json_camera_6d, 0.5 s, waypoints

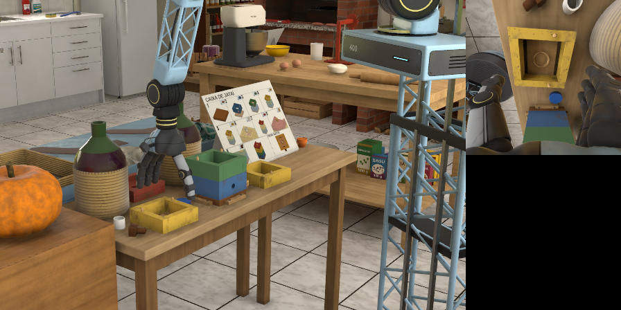R -188 90 2001, 0 96 29, -76 -19 62, 152, tips 0 -90 176, 30 87 178, 0 88 178, -30 88 178. Base. Camera 752, 1 -96 -28
{"arm": {"position": [-0.188, 0.090, 2.001], "rotation": [-0.651, 0.216, -0.728, -0.759, -0.189, 0.623], "gripper": 0.152, "thumb": [0.000, -0.090, 0.176], "index": [0.030, 0.087, 0.178], "middle": [0.000, 0.088, 0.178], "ring": [-0.030, 0.088, 0.178]}, "base": [0.000, 0.000, 0.000]}

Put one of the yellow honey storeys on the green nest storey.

{"arm": {"position": [-0.196, 0.103, 1.991], "rotation": [-0.651, 0.211, -0.729, -0.759, -0.192, 0.622], "gripper": 0.152, "thumb": [0.000, -0.090, 0.176], "index": [0.030, 0.087, 0.178], "middle": [0.000, 0.087, 0.178], "ring": [-0.030, 0.088, 0.178]}, "base": [0.000, 0.000, 0.000]}
